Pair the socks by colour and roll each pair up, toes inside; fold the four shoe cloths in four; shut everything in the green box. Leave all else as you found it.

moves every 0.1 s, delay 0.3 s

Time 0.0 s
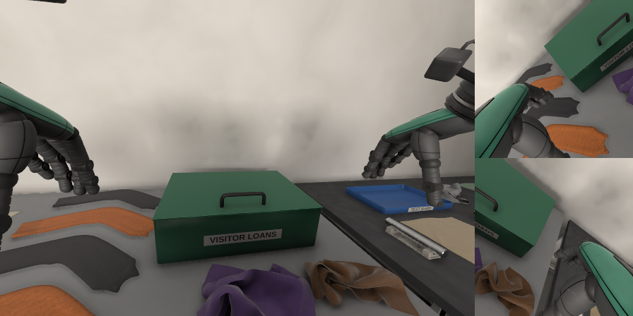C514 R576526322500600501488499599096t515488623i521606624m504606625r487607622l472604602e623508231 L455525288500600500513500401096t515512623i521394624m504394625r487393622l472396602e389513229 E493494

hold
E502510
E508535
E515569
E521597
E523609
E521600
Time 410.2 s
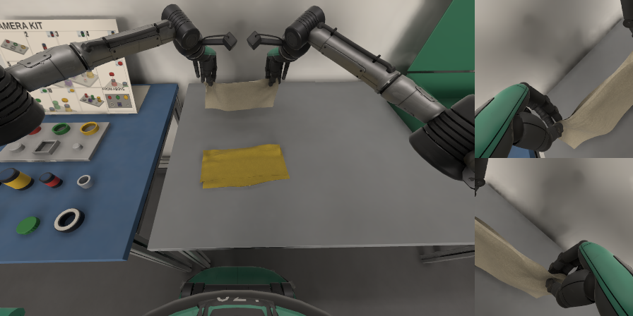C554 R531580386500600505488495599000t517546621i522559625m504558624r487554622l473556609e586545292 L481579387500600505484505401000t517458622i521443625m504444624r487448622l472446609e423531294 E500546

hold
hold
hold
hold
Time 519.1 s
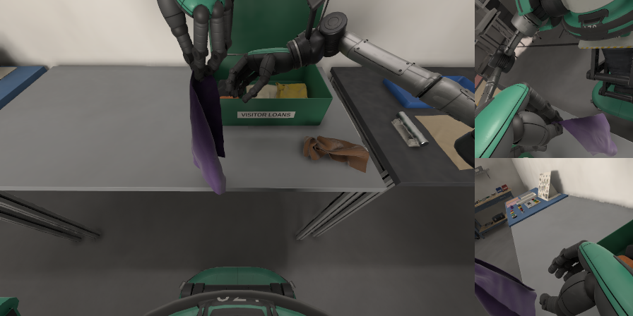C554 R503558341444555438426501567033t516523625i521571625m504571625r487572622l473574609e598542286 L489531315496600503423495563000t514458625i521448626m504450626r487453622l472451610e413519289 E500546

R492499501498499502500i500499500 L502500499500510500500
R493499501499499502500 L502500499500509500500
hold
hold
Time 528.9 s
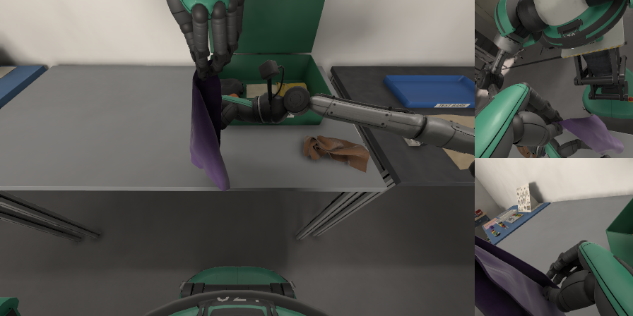C554 R482573325424547455449500586010t515534625i521559625m504559625r487559622l472562609e603545282 L490531315497600504440495579000t514458625i521448626m504450626r487453622l472451610e420519292 E500546

hold
hold
hold
hold
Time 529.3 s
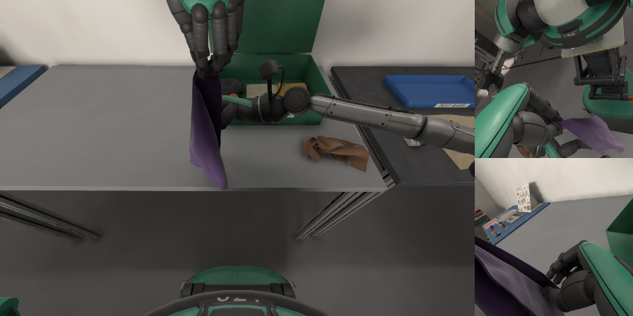C554 R482573325424547455449500586010t515534625i521559625m504559625r487559622l472562609e603545282 L490531315497600504440495579000t514458625i521448626m504450626r487453622l472451610e420519292 E500546

hold
hold
hold
hold
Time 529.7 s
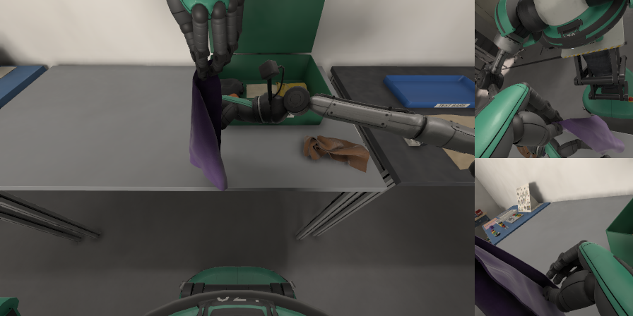C554 R482573325424547455449500586010t515534625i521559625m504559625r487559622l472562609e603545282 L490531315497600504440495579000t514458625i521448626m504450626r487453622l472451610e420519292 E500546

hold
hold
Rt500502500i500499500m500499500r500498500l500499500
Rt500506500i500495500m500495500r500495500l500495500
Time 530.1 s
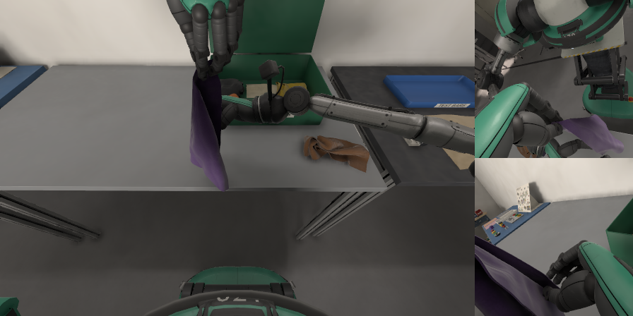C554 R482573325424547455449500586010t515534625i521559625m504559625r487559622l472562609e603545282 L490531315497600504440495579000t514458625i521448626m504450626r487453622l472451610e420519292 E500546

Rr500494500
Rt500506500i500494500m500495500r500494500l500495500
Rt500505500i500494500m500495500r500494500l500495500
Rt500506499i500494499m500495500r500494500l500495500
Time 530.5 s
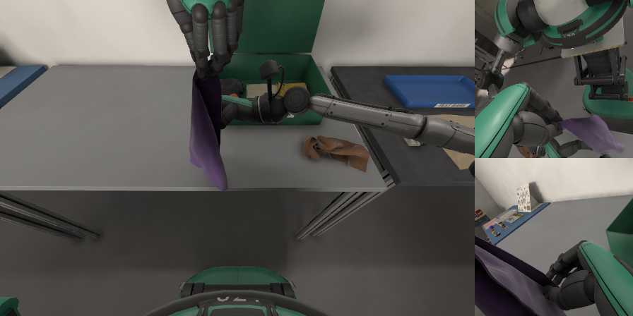C554 R482573325424547455449500586004t515537625i521557626m504556625r487556622l472559609e603545282 L490531315497600504440495579000t514458625i521448626m504450626r487453622l472451610e420519292 E500546

Rt500507499i500493498m500495500r500495500l500494500
Rt500506499i500495499m500499500l500495500
Rt500510497i499492498m500498499
Rt501516494i499489496m500496497
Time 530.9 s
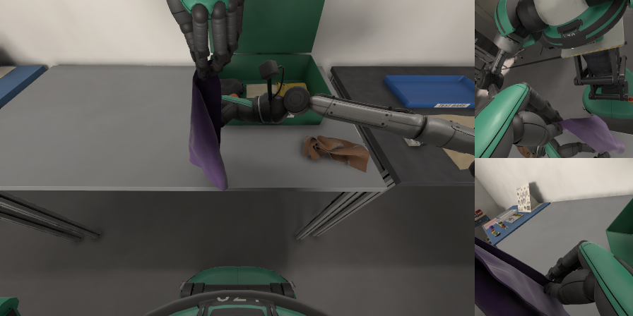C554 R482573325424547455449500586000t515539626i521553626m504551626r487549622l472553609e603545282 L490531315497600504440495579000t514458625i521448626m504450626r487453622l472451610e420519292 E500546

Rt501519493i499487495m500495497
hold
hold
hold
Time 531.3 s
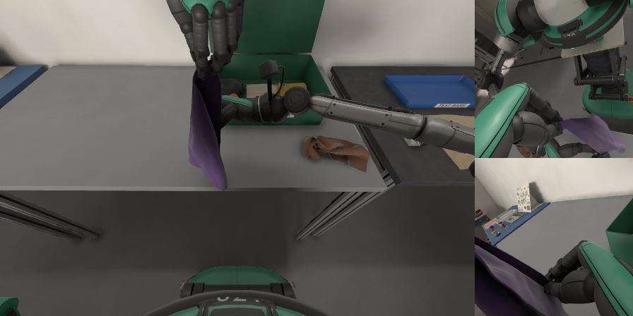C554 R482573325424547455449500586000t515541625i522553626m504551625r487547622l472549609e603545282 L490531315497600504440495579000t514458625i521448626m504450626r487453622l472451610e420519292 E500546

hold
hold
hold
hold
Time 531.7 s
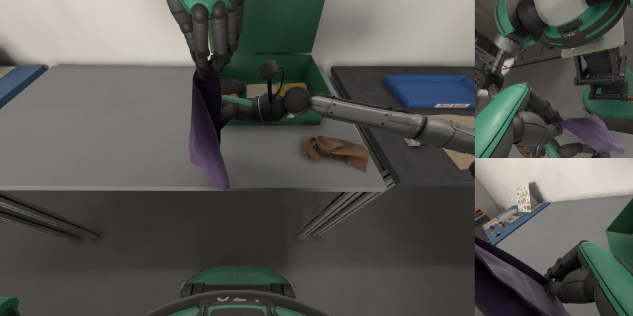C554 R482573325424547455449500586000t515541625i523552626m504550625r487547622l472549609e603545282 L490531315497600504440495579000t514458625i521448626m504450626r487453622l472451610e420519292 E500546

hold
hold
hold
hold
hold
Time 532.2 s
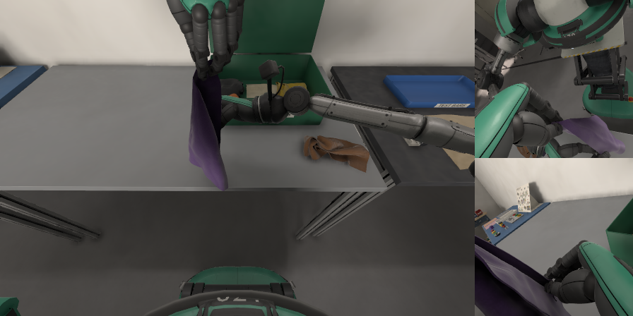C554 R482573325424547455449500586000t515541625i523552626m504550625r487547622l472549609e603545282 L490531315497600504440495579000t514458625i521448626m504450626r487453622l472451610e420519292 E500546

R500499501501501499500 L498500499500497500500
R500498503502501498500 L497500500500493500500
R500498503502501497500 L496499500499491500500
R500498504502501496500 L496499499499491500500
R501497504502502496500e499482504 L496500499500490500500e488498494
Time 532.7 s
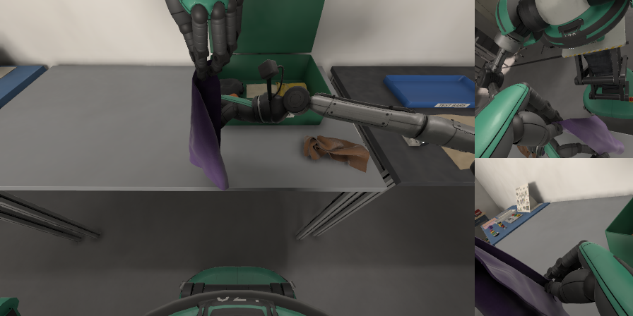C554 R482573325424548456449500586000t515541625i523552626m504550625r487547622l472549609e603545282 L490531315497600504437495578000t514458625i521448626m504450626r487453622l472451610e419519292 E500546

R501496504502502496500e499481504 L495500500500489500500
R502496504503502495500e499483503 L494499500500488500500
R502496504503502495500 L494500500499487500500
R503495504503502495500 L495500500499487500500
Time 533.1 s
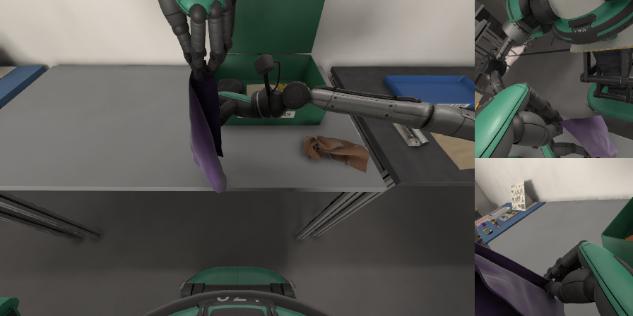C554 R482573327426553459451500587000t515542625i523552626m504550625r487547622l472549609e603540283 L488531315496600503426495568000t514458625i521448626m504450626r487453622l472451610e415519290 E500546

R504495503502502494500 L495500500500486500500
R505494504503502494500 L494499500500486499500
R505493503503502494500 L493499499500485499500
R505493503503503494500 L493500499499484500500
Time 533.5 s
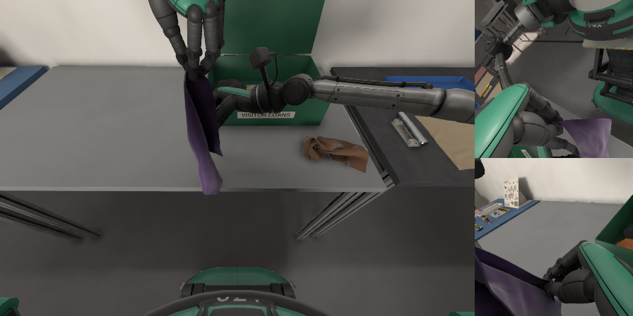C554 R483571329430561464454500589000t515542625i523552626m504550625r487547622l472549609e603531284 L485531315496600501413496550000t515458625i521448626m504450626r487453622l472451610e409519286 E500546

R506492503503503494500 L493499500499484500500
R507492502503503493500e501481498 L493499500500484500500
R508491501503502493500e501481498 L493499500500484499500e486498487
R508491500503502493500 L492500500500483499500e485497486
